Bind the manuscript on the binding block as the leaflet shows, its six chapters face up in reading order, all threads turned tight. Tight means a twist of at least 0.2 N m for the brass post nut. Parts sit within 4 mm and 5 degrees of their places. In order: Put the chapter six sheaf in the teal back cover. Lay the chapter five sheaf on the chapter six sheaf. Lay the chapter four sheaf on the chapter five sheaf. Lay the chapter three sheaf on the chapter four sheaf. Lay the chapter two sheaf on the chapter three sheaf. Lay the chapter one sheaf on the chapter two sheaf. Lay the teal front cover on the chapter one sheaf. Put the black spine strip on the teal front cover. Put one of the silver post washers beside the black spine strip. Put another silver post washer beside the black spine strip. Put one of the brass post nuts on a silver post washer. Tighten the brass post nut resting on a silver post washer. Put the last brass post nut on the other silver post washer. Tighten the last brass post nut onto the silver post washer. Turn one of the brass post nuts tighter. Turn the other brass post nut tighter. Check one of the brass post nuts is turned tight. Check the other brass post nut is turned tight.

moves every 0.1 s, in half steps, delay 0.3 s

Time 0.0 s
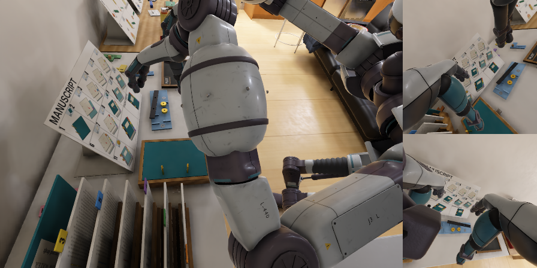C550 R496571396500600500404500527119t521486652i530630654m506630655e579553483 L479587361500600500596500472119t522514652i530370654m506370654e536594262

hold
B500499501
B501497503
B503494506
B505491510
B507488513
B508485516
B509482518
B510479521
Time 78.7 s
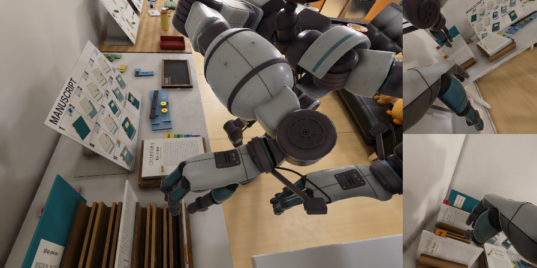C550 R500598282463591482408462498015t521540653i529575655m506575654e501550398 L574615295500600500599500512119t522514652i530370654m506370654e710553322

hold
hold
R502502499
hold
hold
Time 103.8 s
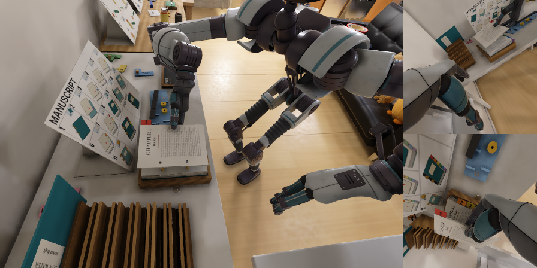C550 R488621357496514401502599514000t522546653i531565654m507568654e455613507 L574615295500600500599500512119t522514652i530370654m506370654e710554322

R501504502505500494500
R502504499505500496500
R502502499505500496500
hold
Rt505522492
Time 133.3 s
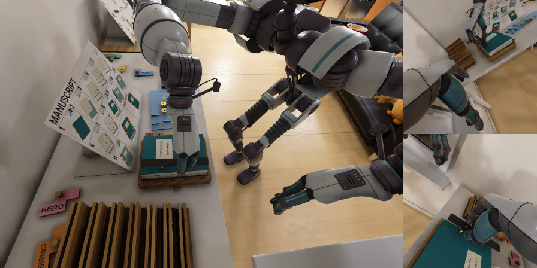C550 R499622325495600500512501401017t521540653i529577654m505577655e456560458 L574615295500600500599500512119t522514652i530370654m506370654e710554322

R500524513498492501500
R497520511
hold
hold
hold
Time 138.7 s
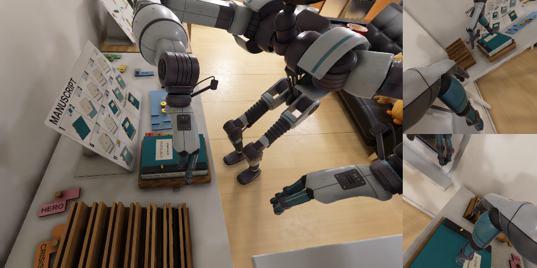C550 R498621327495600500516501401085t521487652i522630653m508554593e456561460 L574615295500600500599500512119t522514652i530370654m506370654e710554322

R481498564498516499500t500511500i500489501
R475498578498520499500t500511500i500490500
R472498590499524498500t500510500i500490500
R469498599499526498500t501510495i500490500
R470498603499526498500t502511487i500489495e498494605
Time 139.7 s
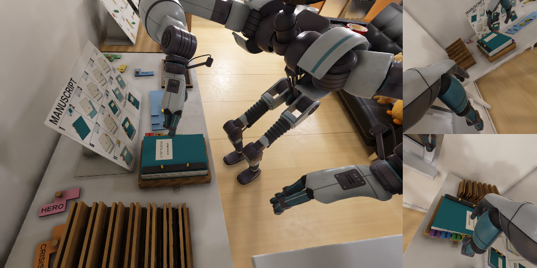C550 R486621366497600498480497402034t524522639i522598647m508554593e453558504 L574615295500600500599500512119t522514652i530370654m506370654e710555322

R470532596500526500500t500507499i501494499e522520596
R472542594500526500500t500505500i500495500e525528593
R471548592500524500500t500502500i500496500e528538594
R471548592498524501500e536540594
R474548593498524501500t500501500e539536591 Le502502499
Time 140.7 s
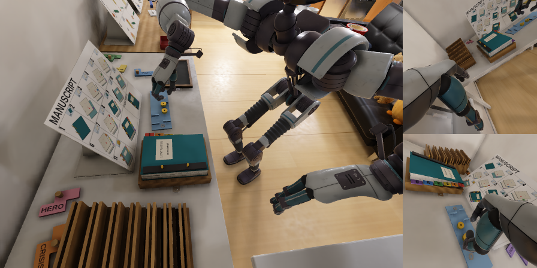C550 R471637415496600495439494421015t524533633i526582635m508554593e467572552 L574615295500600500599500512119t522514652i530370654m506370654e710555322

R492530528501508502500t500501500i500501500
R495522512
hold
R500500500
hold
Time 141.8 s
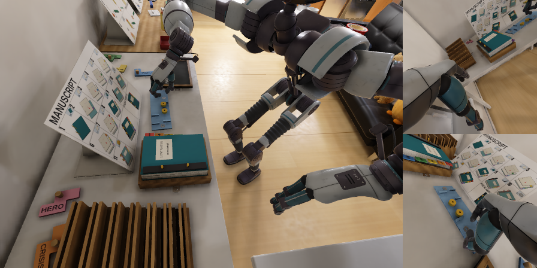C550 R466648430495600495429493430013t524535633i526582635m508554593e477580567 L574615295500600500599500512119t522514652i530370654m506370654e710555322

R500510500
R500510500
R500512500
R500512500
R500510500
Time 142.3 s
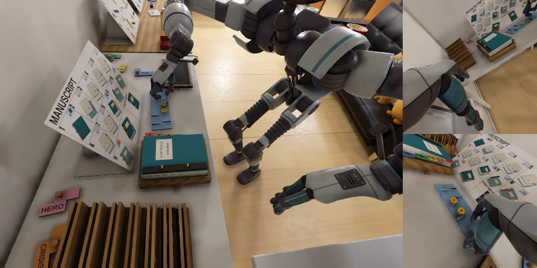C550 R466650430495600495429493430013t524535633i526582635m508554593e476581566 L574615295500600500599500512119t522514652i530370654m506370654e710555322

R500500500
hold
hold
hold
hold
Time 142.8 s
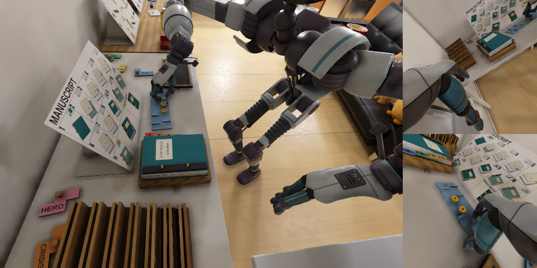C550 R466652430495600495429493430013t524535633i526582635m508554593e476582566 L574615295500600500599500512119t522514652i530370654m506370654e710555322

Rt500500501
hold
hold
R500502500
hold
Rt500499500
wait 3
Rt500501501i500498500
Rt500504500i500495500
hold
Ri500495500
Rt500502500i501495500
Ri501495500
Rt500502500i501495500
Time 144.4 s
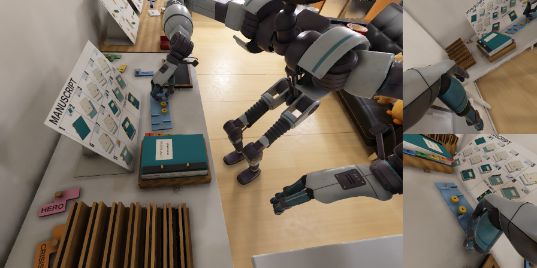C550 R466652430495600495429493430008t524538633i526578635m508554593e476582566 L574615295500600500599500512119t522514652i530370654m506370654e710555322

Rt500503500i500495500
Rt500504500i500495500
Rt501500500i500499499
Rt501502499i501497498m500500497
Rt501503498m500499496
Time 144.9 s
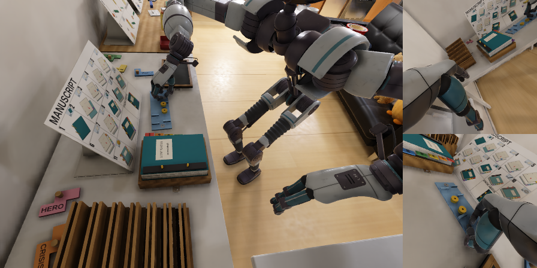C550 R466652430495600495429493430002t524540633i527571636m508554593e476582566 L574615295500600500599500512119t522514652i530370654m506370654e710555322

R500502500t500504498i501496498
Rt500504499m500500496
Rm500500496
Rm500500496
Rm500500496
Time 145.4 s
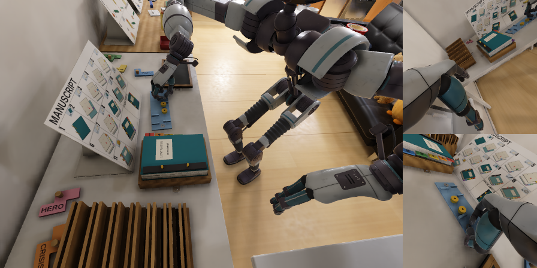C550 R466652430495600495429493430001t524540633i527571636m508553589e476582566 L574615295500600500599500512119t522514652i530370654m506370654e710555322

R499496498
R501482496m500501497
R501466489500498500500
R501456477500496500500
R503450462500492500500
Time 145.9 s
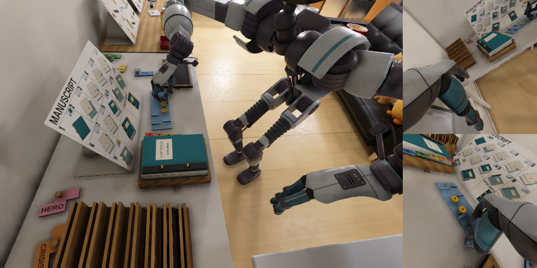C550 R466652430495600495429493430001t524540633i527571636m508554584e476582566 L574615295500600500599500512119t522514652i530370654m506370654e710555322

R506446444500490500500
R507442431500488500500e459466439
R508438422500484500500e458460429
R510436420500484500500e461456424
R509436418499484498500
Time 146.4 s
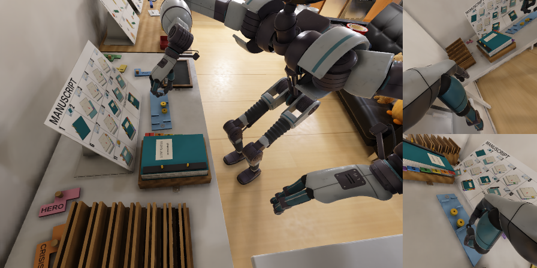C550 R467640422495600495432493427002t524540633i527571636m508555582e471577559 L574615295500600500599500512119t522514652i530370654m506370654e710555322

R508442416499484498500
R511460409500482500500
R512478400500480500500e468476405
R511494397500480500500e470482405
R511500397498480501500e475494401
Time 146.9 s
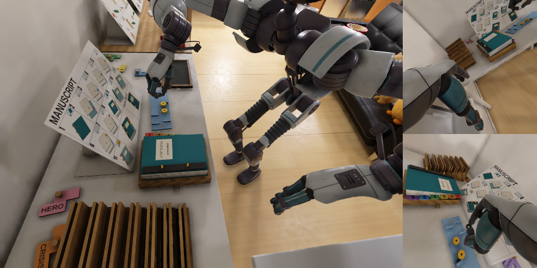C550 R470624401496600495444494418002t524540633i527571636m508555582e461567539 L574615295500600500599500512119t522514652i530370654m506370654e710554322

R511502397498480501500e478498404
R512506398498480501500e482500405
R511510397498480501500e487504406
R511514397498480499500e491506407
R511512397498480501500
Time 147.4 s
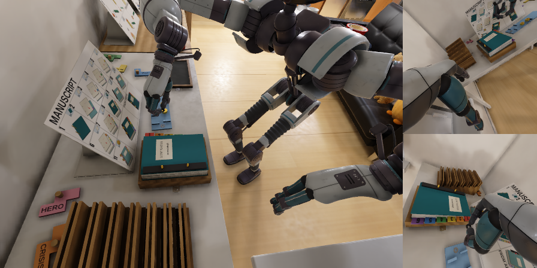C550 R473621373498600495460494408002t524540633i527571636m508555582e453562512 L574615295500600500599500512119t522514652i530370654m506370654e710555322

R512512400498480501500
R511514405498480501500
R509512410498482501500
R506512423498484501500
R506514438498488501500
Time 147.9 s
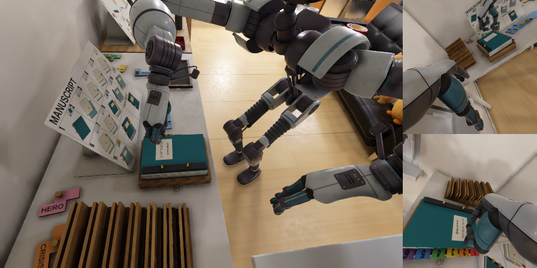C550 R477624345499600495478495403002t524540633i527571636m508555582e451563485 L574615295500600500599500512119t522514652i530370654m506370654e710554322

R503516455496492501500e506508463
R502516470498494501500e503510476
R500510487e501510489
Re500502500
R498500501
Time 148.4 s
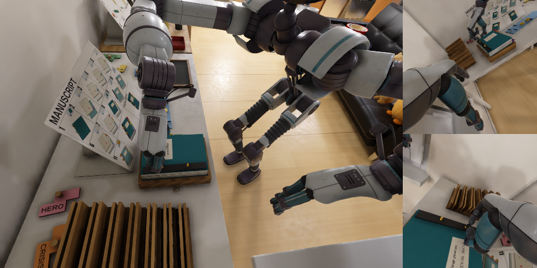C550 R479627326500600494492494401002t524540633i527571636m508555582e453567466 L574615295500600500599500512119t522514652i530370654m506370654e710555322

R498502501498500501500
hold
R500500500
R500500500
R500504500
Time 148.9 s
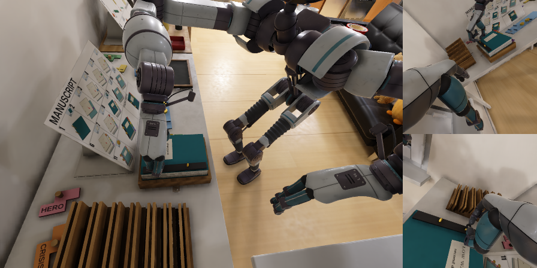C550 R479628324500600493493493400002t524540633i527571636m508555582e453568465 L574615295500600500599500512119t522514652i530370654m506370654e710554322

R498510501
R498512501
R500512500
R500512500
R500512500
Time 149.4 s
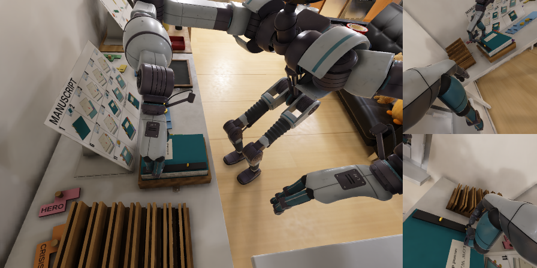C550 R479630324499600493493493400002t524540633i527571636m508555582e453569465 L574615295500600500599500512119t522514652i530370654m506370654e710554322

R499510498
R500510500
R500512500
R500510500
R500500500
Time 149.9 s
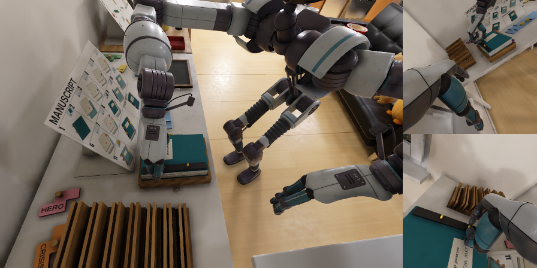C550 R479633324500600493493493400002t524541633i527571636m508555582e453571465 L574615295500600500599500512119t522514652i530370654m506370654e710554322

hold
hold
hold
hold
hold
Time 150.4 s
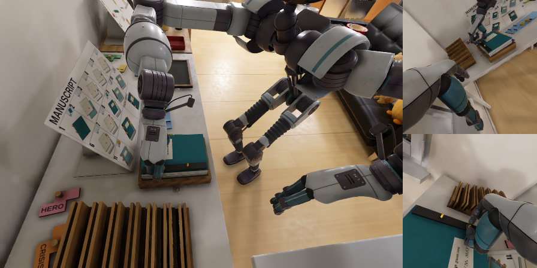C550 R479633324499600493493493400002t524540633i527571636m508555582e453571465 L574615295500600500599500512119t522514652i530370654m506370654e710554322

Rt500504498i500497499m500501499
Rt500502499i500499499
Rt500499500i501500500m500499500
Ri500501500m500499501
hold
Rt500498500i499502500
Rt500497500i500503500
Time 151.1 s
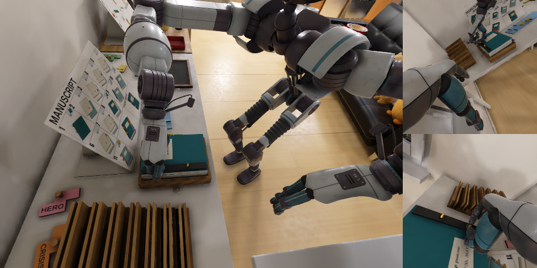C550 R479633324499600493493493400002t524540633i527571636m508555581e453571465 L574615295500600500599500512119t522514652i530370654m506370654e710554322

Rt500493501i499507500m500500502
Rt500495500i499507500m500500506
Rt500499500m500500507
Rt500502500m500500507
Rt500502500m500500505
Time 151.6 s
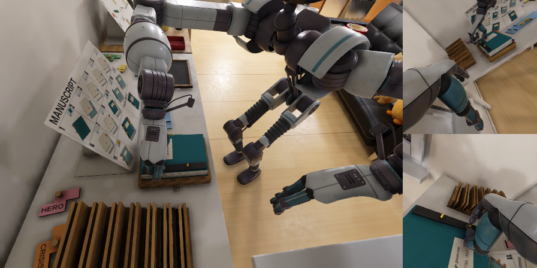C550 R479634324499600493493493400011t524534634i526578636m508554584e453571465 L574615295500600500599500512119t522514652i530370654m506370654e710554322

hold
Rm500500502
hold
Ri500501500
R501488502500502500500t500498500i499502500
R500472506500504500500
R499464517500508500500
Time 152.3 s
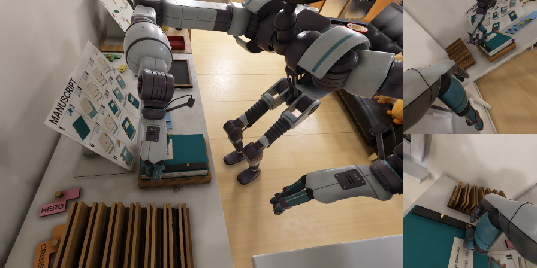C550 R479634324499600493493493400010t524536633i526580636m508554593e453571465 L574615295500600500599500512119t522514652i530370654m506370654e710554322

R496466530500516500500
R495470545500524500500
R494472556500530500500
R494474562500532500500
R493478567502534499500e499472546
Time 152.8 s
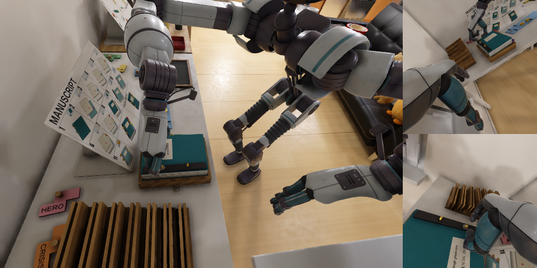C550 R478627327499600493486493401013t524535633i526582636m508554593e453567468 L574615295500600500599500512119t522514652i530370654m506370654e710554322

R493484567502536499500e500470544
R493492567502536499500
R493500569502536499500
R491506569502536501500
R493522569502536501500
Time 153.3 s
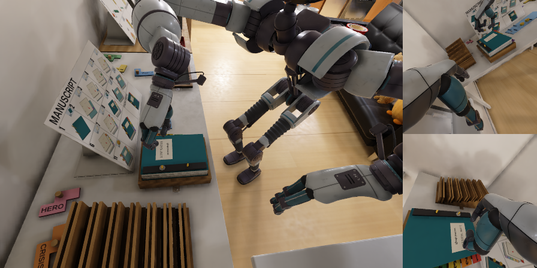C550 R476621344497600493457493410013t524534633i526582636m508554593e452561482 L574615295500600500599500512119t522514652i530370654m506370654e710555322

R495540566502536499500
R493554567502536499500e497516526
R491560569502536501500e497518524
R493560567502534501500e498522515
R495558562502534499500
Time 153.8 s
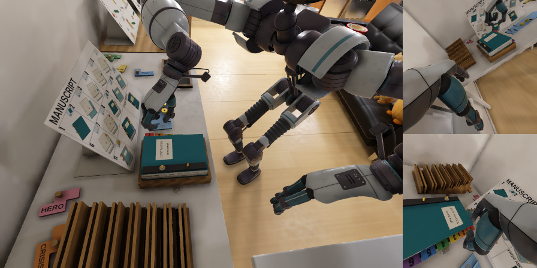C550 R474626365496600494427493432013t524534633i526582636m508554593e451562494 L574615295500600500599500512119t522514652i530370654m506370654e710554322

R496552556502530499500
R495546547502524501500
R496542535504518501500
R499538523504512499500
R499524511502506499500
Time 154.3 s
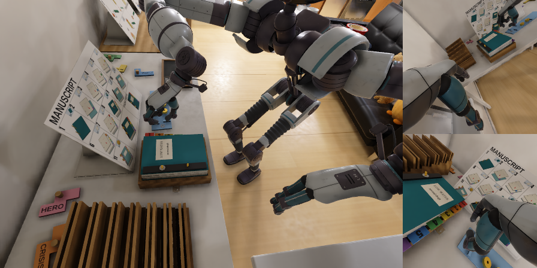C550 R472639380494600495411493455013t524534633i526582636m508554593e451568498 L574615295500600500599500512119t522514652i530370654m506370654e710555322

R499512504
hold
hold
hold
R500502500
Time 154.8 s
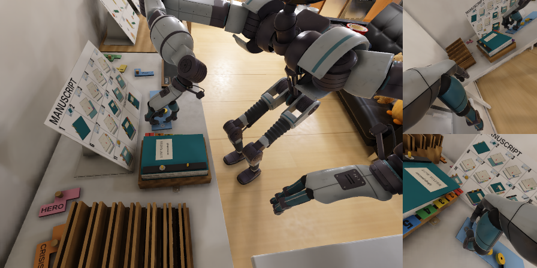C550 R471647386494600497407493464013t524534633i526582636m508554593e450572499 L574615295500600500599500512119t522514652i530370654m506370654e710555322

R500508500
R500510500
R500512500
R499510498
R500510500
R500510500
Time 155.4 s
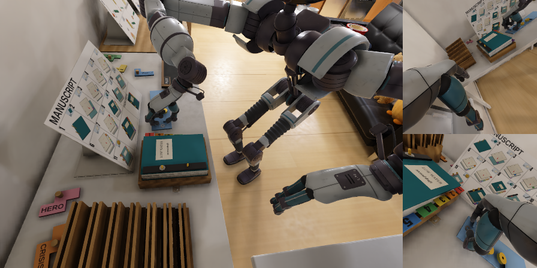C550 R471649386494600498407494464013t524534633i526582636m508554593e450573499 L574615295500600500599500512119t522514652i530370654m506370654e710555322

R500512500
R500512500
R500512500
R500500500
Ri500500499
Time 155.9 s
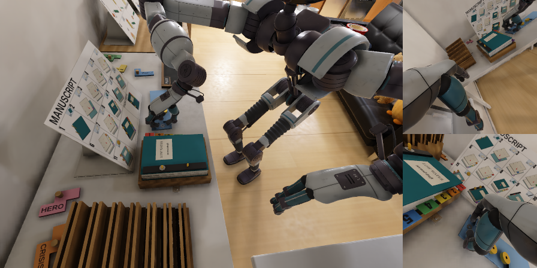C550 R471652386494600498407493464013t524534633i526582636m508554593e450575499 L574615295500600500599500512119t522514652i530370654m506370654e710555322

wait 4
Rt501501500
hold
R500502500
hold
hold
R498504501
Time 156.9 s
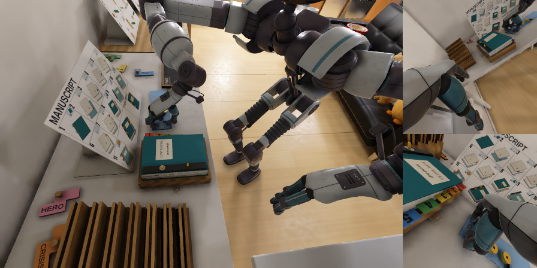C550 R471652386494600498407494464012t524535633i526582635m508554593e450575499 L574615295500600500599500512119t522514652i530370654m506370654e710555322

Rt500499500
R500502500
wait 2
Rt500499501
hold
Rt500503501i501497501
Rt500504500i501496500
Ri501495500
Rt500503500i500495500
Ri500495500
Ri500495500
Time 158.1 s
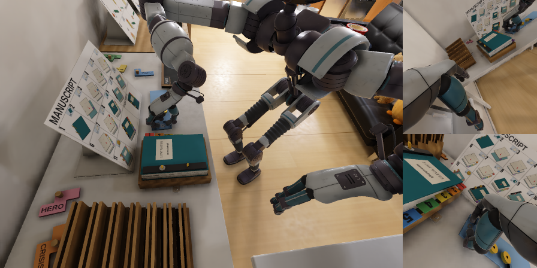C550 R472652386494600498407494464008t524538633i527579635m508554593e450575499 L574615295500600500599500512119t522514652i530370654m506370654e710555322

Rt500502500i501495500
Rt500503500i501495500
Rt499504500i500498500
Rt500501500i500499499m500500499
Rt500503498i500497497m500500496
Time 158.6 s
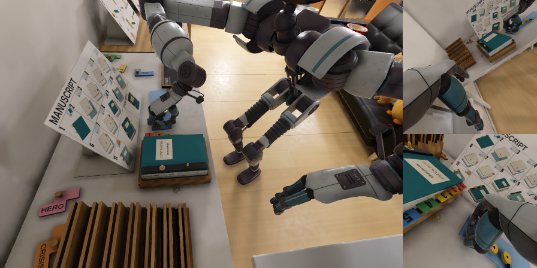C550 R472652386494600498407494464002t524540633i527572636m508554593e450575499 L574615295500600500599500512119t522514652i530370654m506370654e710555322

hold
Rt501504498i501495498m500500496
Rm500500496
Rm500500496
Rt500504499m500500496
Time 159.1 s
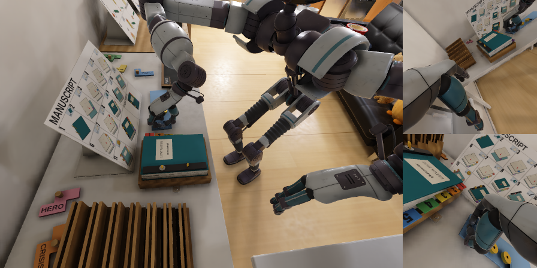C550 R471652386494600498407494464002t524541633i527571635m509554589e450575499 L574615295500600500599500512119t522514652i530370654m506370654e710555322

hold
R499490498m500500497
R501474496
R505456488501494502500i500496499m500501498
R510446478501488502500t500503499i500497499m500501500
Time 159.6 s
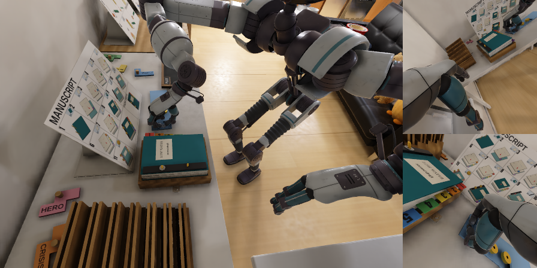C550 R471652386494600498407494464002t524540633i527571636m509554584e450575499 L574615295500600500599500512119t522514652i530370654m506370654e710555322

R517436466500482500500m500500502
R520428454500476500500
R524422447500470500500m500500502e505452482
R527416442499468498500e504452480
R527428438499466498500e507460475
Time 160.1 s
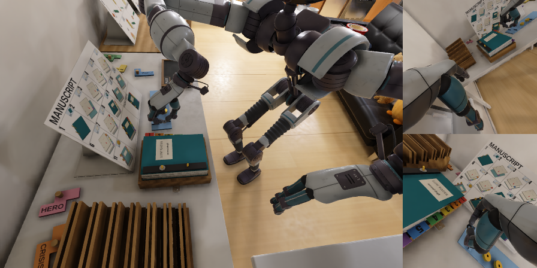C550 R474639380494600497411493454002t524540633i527571636m509555583e451569497 L574615295500600500599500512119t522514652i530370654m506370654e710555322

R529450435500464500500
R530478433500462500500t501504499
R529492431498462499500i501496498m500500499
R529504431498462499500t501505498i501495497m500500498
R530508433498462499500t500505498
